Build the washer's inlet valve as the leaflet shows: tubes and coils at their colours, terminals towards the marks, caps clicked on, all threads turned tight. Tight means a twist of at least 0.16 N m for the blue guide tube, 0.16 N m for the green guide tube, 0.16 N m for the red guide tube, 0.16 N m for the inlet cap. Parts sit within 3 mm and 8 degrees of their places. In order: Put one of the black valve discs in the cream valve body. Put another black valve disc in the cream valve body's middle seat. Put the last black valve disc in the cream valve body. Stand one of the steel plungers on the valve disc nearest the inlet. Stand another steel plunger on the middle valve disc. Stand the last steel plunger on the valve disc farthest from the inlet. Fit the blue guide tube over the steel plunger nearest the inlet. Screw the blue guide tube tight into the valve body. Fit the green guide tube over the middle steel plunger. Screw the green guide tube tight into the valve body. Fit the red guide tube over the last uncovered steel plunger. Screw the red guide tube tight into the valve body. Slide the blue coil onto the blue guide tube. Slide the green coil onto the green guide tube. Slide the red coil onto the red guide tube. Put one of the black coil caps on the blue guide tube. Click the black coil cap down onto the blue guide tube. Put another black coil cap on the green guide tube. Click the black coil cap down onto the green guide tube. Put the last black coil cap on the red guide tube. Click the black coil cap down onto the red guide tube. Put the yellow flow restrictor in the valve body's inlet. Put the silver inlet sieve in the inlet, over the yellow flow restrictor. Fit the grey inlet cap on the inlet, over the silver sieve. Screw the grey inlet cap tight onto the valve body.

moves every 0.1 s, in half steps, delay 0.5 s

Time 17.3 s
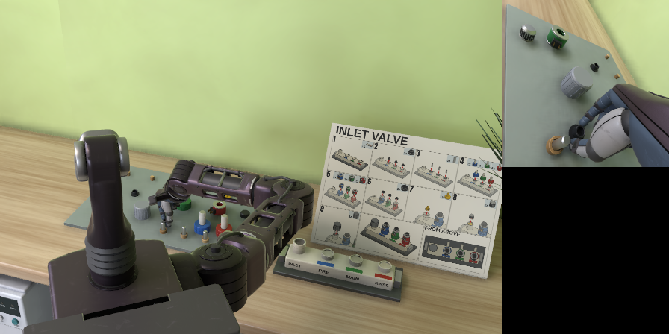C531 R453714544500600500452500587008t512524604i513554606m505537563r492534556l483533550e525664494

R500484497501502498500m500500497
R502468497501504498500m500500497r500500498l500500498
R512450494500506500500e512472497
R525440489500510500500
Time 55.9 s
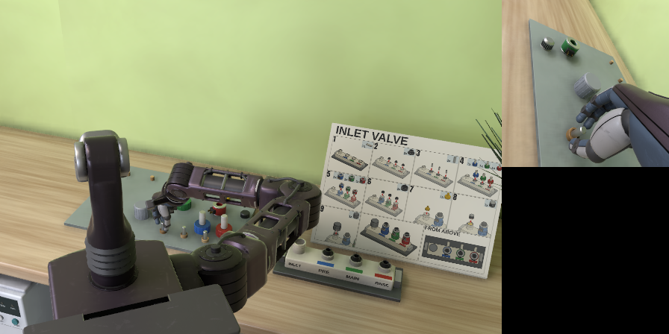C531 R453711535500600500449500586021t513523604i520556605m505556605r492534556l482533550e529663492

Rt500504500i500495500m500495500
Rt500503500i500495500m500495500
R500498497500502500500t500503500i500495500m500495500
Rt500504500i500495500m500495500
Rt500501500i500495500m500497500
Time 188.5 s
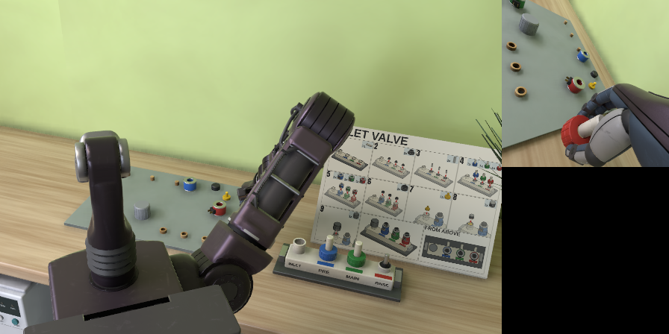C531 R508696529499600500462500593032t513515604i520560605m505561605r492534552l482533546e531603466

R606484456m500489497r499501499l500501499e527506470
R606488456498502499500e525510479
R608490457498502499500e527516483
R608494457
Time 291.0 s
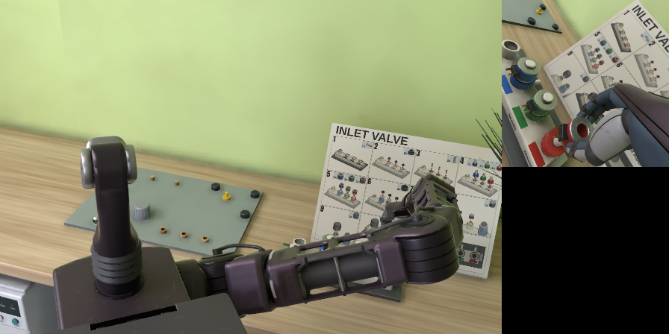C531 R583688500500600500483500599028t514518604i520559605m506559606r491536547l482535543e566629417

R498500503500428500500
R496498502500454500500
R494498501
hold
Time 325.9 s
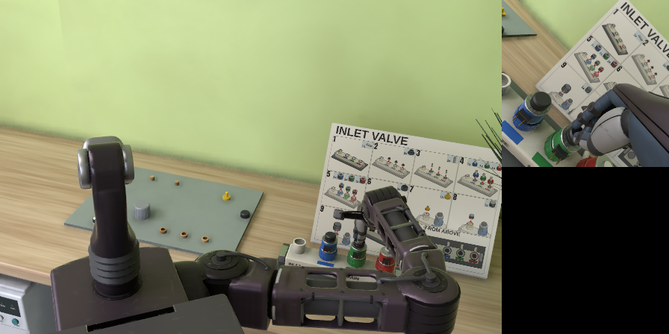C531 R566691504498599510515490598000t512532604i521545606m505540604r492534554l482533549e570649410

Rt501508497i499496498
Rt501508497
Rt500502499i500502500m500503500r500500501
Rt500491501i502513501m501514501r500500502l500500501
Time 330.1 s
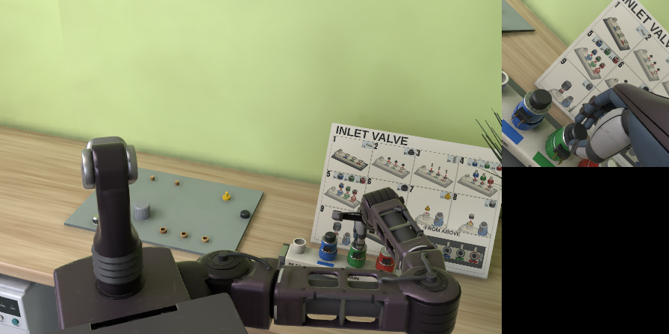C531 R567693505498600509517492598022t513521605i521555606m506556606r492534552l482533547e570649411

R448478541498506499500l500500501
R429488557498508499500i500499500l500500501
R417496566497510500500
R411502571497510500500r500500501
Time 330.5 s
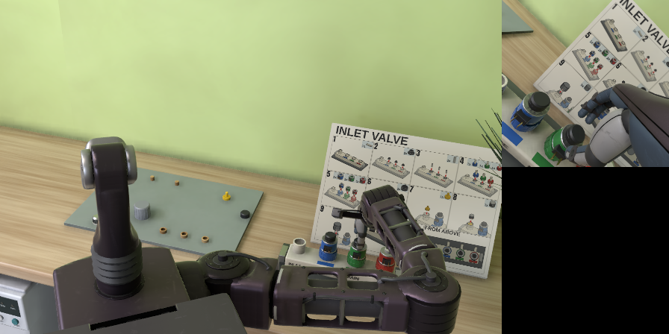C531 R566691505498600509518492598039t512514604i520565606m506565605r492534553l482533548e570649411

R411504571496510499500
R411508571497510498500
R411512569498510499500
R412514570497510500500
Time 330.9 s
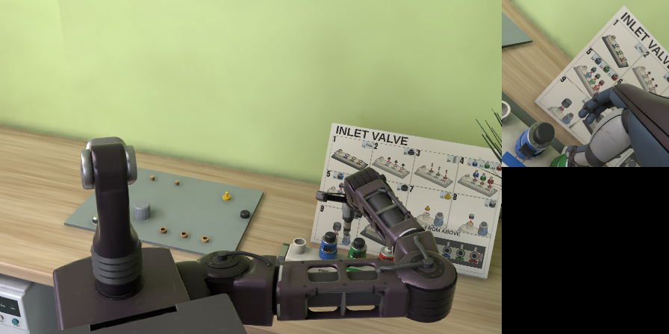C531 R558686512499600508522492597038t513514604i520565606m506565605r492534555l482533549e570648420

R413518568497510500500
R422520560497510500500
R431520551498508499500
R434520551498508499500
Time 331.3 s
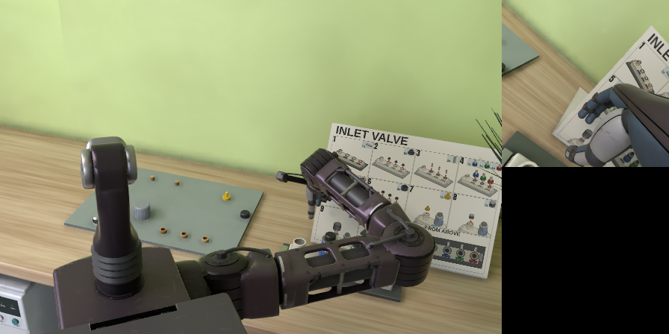C531 R540687526500600505529495596037t513514604i520564606m506565605r492534556l482533550e568651443

R431526554498508499500
R431534554498508499500
R440540545500508500500
R458542531500506500500
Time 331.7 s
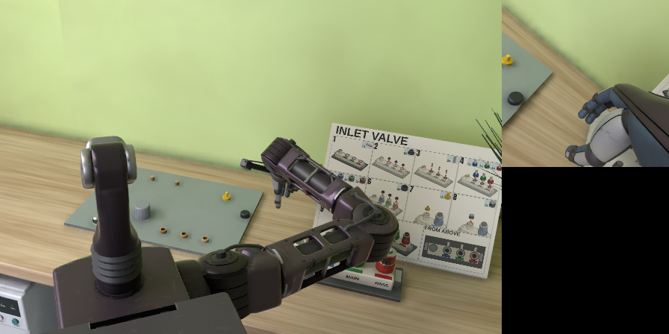C531 R523691540499600503536498593037t513514604i520564606m506565605r492534556l482533550e558657465

R475538517500504500500
R491528506
R497516500500502500500
R500504497
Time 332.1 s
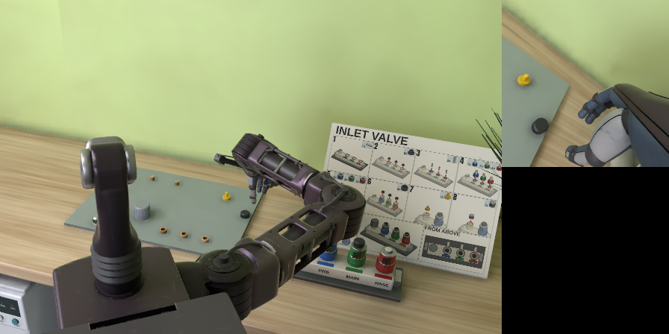C531 R509697552500600501542499591037t513514604i520564606m506565605r492534556l482533550e545657479

hold
hold
hold
hold
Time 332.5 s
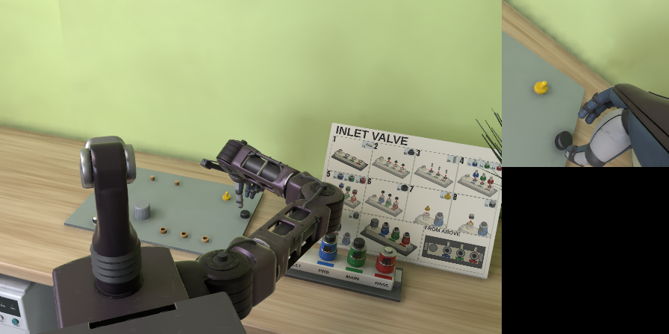C531 R503705557500600500545500590037t513514604i520564606m506565605r492534556l482533550e538660485

R500498497
R501498496
hold
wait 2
R498508499
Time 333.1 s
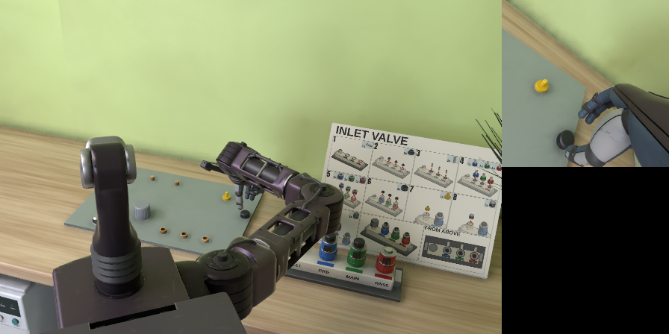C531 R503706557500600500545500589037t513514604i520564606m506565605r492534556l482533550e538660485

R500520497
R498530496e500500500
R498534496
R498528499
R498522499
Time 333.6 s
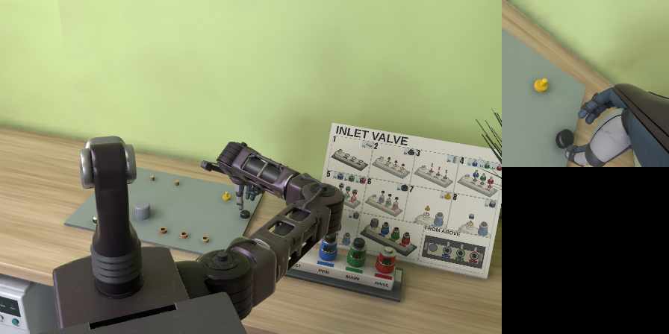C531 R503706556500600500545500589037t513514604i520564606m506565605r492534556l482533550e539660484

hold
R500502497
hold
hold
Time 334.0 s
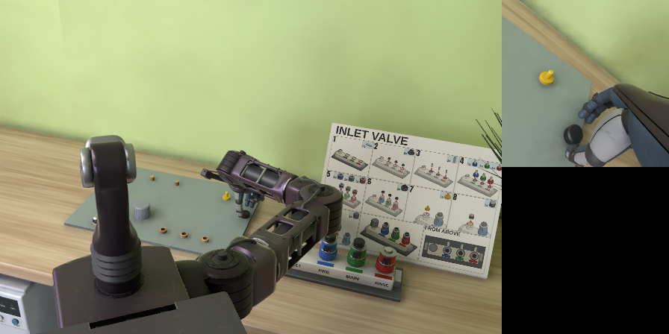C531 R503712556500600500545500589037t513514604i520564606m506565605r492534556l482533550e538660485

Rt500505500i500494500m500495500
R498500499
Rt500505500i500494500m500495500
Rt500504500i500494500m500495500
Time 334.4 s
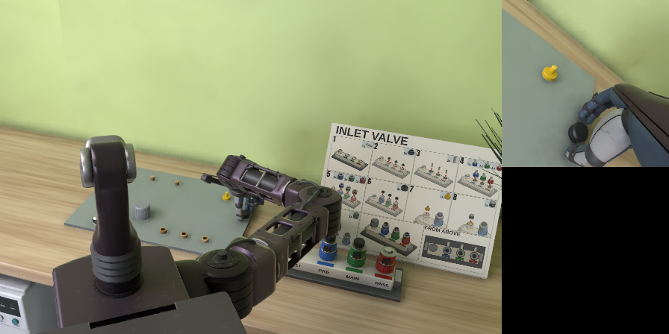C531 R503714556500600500545500589037t513514604i520564606m506565605r492534556l482533550e538662485

R500498497500502500500t500504500i500494500m500495500
Rt500504500i500494500m500495500
Rt500505500i500493500m500495500
R497496498t500499500i500499499m500495500
R498484496t500502500i500496499m500499500
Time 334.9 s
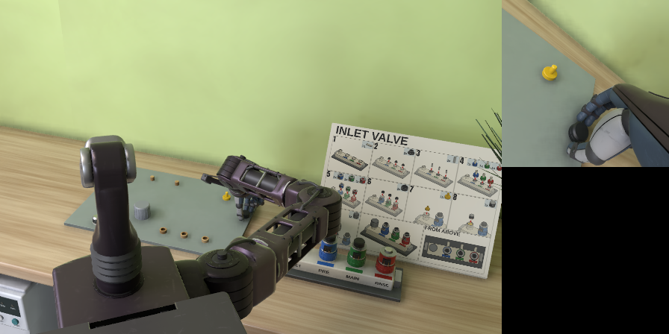C531 R503715556500600500545500589028t513518605i520558606m506560605r492534556l482533550e538662485

R502466494500498500500t501508498i499495498m499498499r500500499e507480497
R517450487500494500500t501514497i499494499m499497498r500500497l500500498e526464484
R532440476500490500500t501514496i499494498m499496498l501500498
R552436459500486500500i499492498m500495498
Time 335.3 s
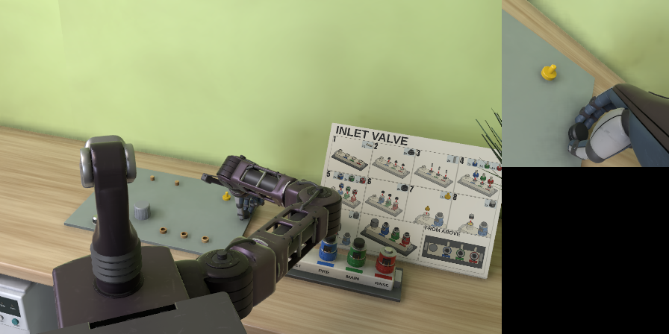C531 R503714556500600500546500589020t512521605i520553606m506555606r492534556l482533550e538662485

R569438446500486500500t501512497r500500498l501501498
R582446438500484500500r500500498l500500498
R586454436500484500500r500500498
R587462435500484500500t502512497r500500498l500500498
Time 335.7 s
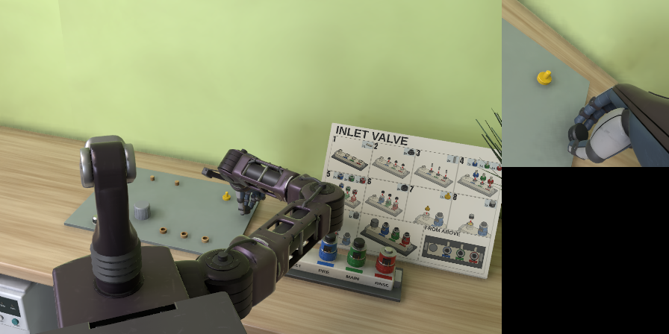C531 R505709555500600500544500590019t512521605i520552606m505553605r492534555l482533550e540658483

R589466436498484499500
R590470434498482499500r499500498l500501498
R590472434500482500500
R591476433500484500500
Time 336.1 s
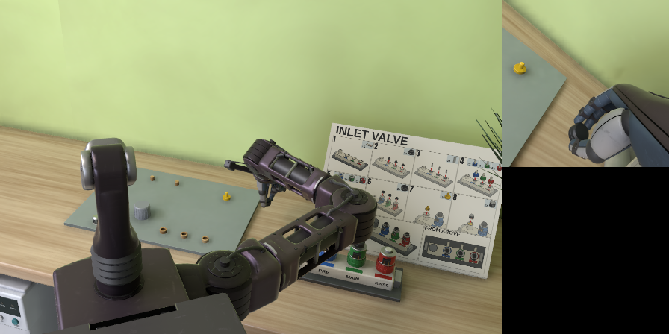C531 R518696546500600500535500594018t512522604i521552606m505554605r492534552l483533547e553655471

R591480433497484500500r500501498l500501499
R590484434497484500500e516504413
R591486435500484500500e511494417
R593490434500484500500e508488421
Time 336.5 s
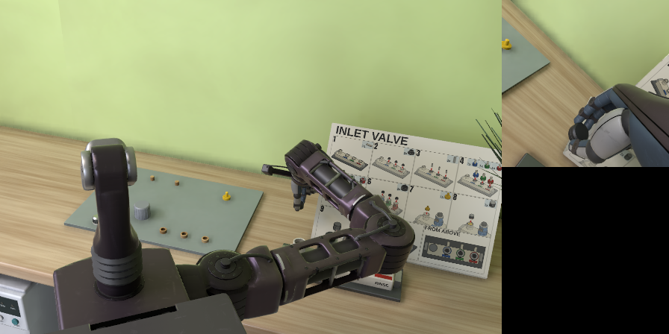C531 R537689532500600501523499597018t512522604i521552606m505553605r492534550l482533545e565656451

R590494434498484499500e502496432
R582500441498486499500e499506450
R568508451498486499500e498510462
R546520467498490499500e498512476
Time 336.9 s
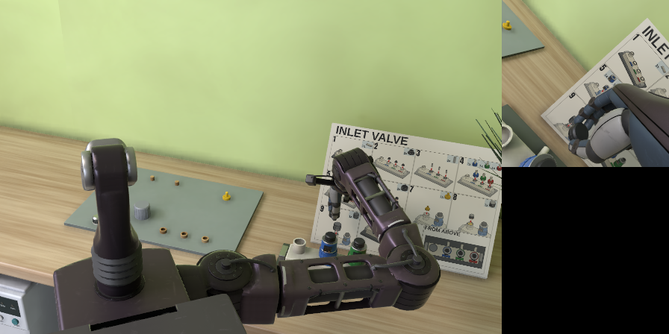C531 R556685518500600500511500599018t512522604i521552606m505553605r492534548l482535544e570658432

R527526480500494500500
R510526493
R501520498
R497514500500500497500
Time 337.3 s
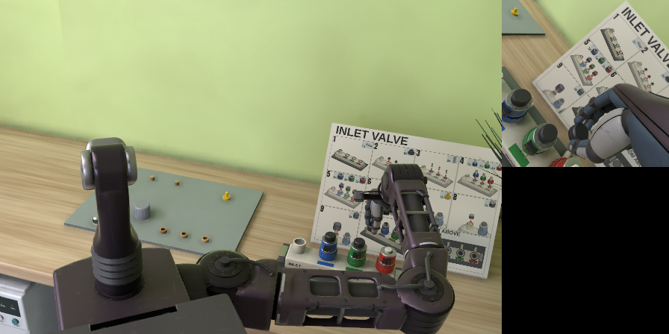C531 R575684505500600500500500600018t512522604i521552606m505553605r492535547l482535543e571657417

R497510500
hold
hold
hold
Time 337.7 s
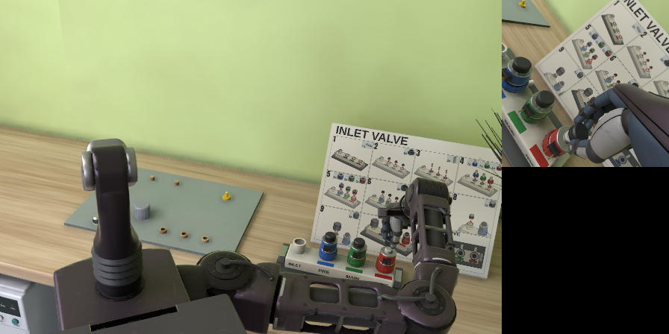C531 R582689500499600500495500600018t512522604i521552606m505553605r492535547l482535543e570659413

Rt502512497i498491497r500501499l500500499
hold
R495500504
hold
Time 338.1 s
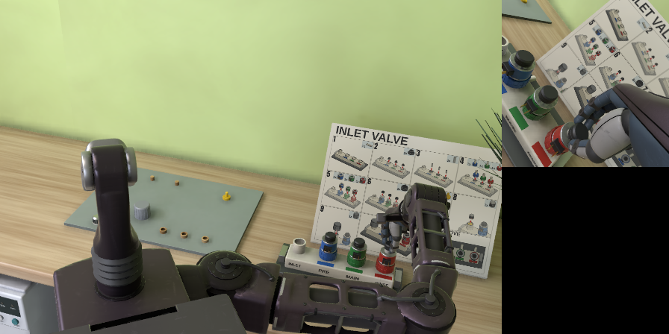C531 R582691500500600500495500600018t512522604i521552606m505553605r492535547l482535543e570660413

hold
hold
R494500501
hold
R494500501
